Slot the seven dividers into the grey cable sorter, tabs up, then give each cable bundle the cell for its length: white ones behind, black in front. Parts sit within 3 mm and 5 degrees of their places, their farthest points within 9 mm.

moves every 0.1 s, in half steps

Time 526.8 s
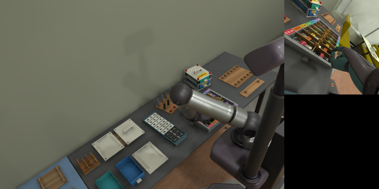C541 R559799500507600505578491562000t533578595i528610621m505540564r490538559l478537555e519673442

B487524500
B495510500
hold
hold
hold
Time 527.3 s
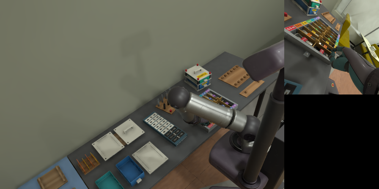C541 R558799497507600505578492562000t533578595i528610621m505540564r490538559l478537555e516674436

hold
hold
hold
hold
R500502513
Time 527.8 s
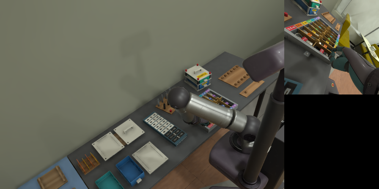C541 R558799497507600505578491562000t533578595i528610621m505540564r490538559l478537555e516673436

R495506529
R492522545
R493536552
R493542541
R498538523
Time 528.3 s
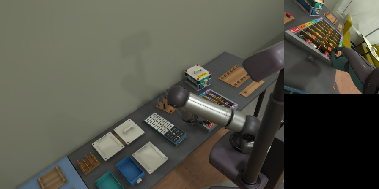C541 R556805505507600505578491562000t533578595i528610621m505540564r490538559l478537555e516678442

R500526509
hold
hold
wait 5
R504498502
hold
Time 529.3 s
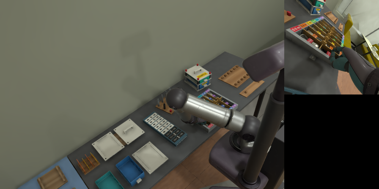C541 R556807505507600505578491562000t533578595i528610621m505540564r490538559l478537555e515682443

hold
R502500501
hold
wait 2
R501506498
R502514496
